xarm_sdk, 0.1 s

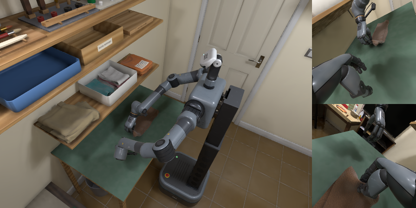R 501 201 67, 1 1 -100, 5 100 1, 4, tips 17 26 124, 23 45 123, 6 47 125, -13 48 121. L 417 433 119, 0 -1 -100, -70 72 0, 50, tips 17 -13 124, 27 -80 125, 6 -80 125, -16 -80 121. Base. Camera -58 998 1365, 29 -64 -71, -88 -47 7
right.set_servo_cartesian([500.7, 201.0, 67.1, 179.2, 0.4, 177.2])
right.set_gripper_position(33)
right.move_thumb(17.3, 25.7, 123.8)
right.move_index(23.3, 44.9, 123.0)
right.move_middle(5.6, 46.9, 124.6)
right.move_ring(-12.6, 48.0, 121.2)
left.set_servo_cartesian([417.3, 432.6, 118.7, -179.7, -0.5, -135.8])
left.set_gripper_position(444)
left.move_thumb(16.8, -13.2, 123.8)
left.move_index(26.5, -79.5, 124.9)
left.move_middle(5.6, -80.2, 124.7)
left.move_ring(-15.5, -79.8, 121.1)
base.move(0.0, 0.0, 0.0)

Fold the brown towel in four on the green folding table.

right.set_servo_cartesian([501.0, 187.0, 81.9, 177.7, 0.2, 177.7])
right.set_gripper_position(0)
right.move_thumb(21.3, 61.6, 109.8)
right.move_index(22.2, 28.8, 114.4)
right.move_middle(5.6, 37.1, 118.9)
right.move_ring(-13.1, 47.9, 121.2)
left.set_servo_cartesian([417.5, 432.4, 118.6, -179.8, -0.5, -135.8])
left.set_gripper_position(445)
left.move_thumb(16.9, -13.3, 123.8)
left.move_index(26.9, -79.5, 124.9)
left.move_middle(5.6, -80.3, 124.7)
left.move_ring(-16.0, -79.8, 121.1)
